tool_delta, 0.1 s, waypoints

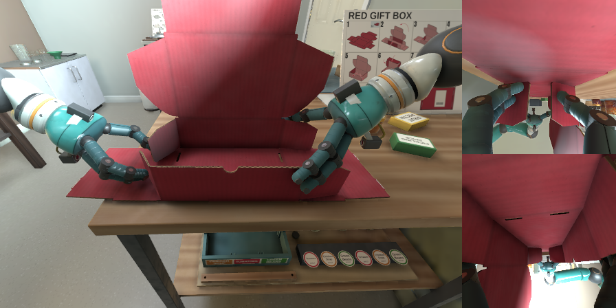R 104 193 278, -77 63 6, -9 -1 -100, 126, tips 0 -95 132, 12 94 133, -12 94 134. L -162 220 276, 82 57 2, -2 -1 100, 59, tips 0 37 145, 12 -32 146, -12 -46 147. Base. Head -4 37. Camera 255, 0 60 80, 100 0 0

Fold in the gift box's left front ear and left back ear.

R500500501500500500500t500502501i500498502m500499500 L499501501500500500491t500495500i500503500m500507500 B500500500 E501500
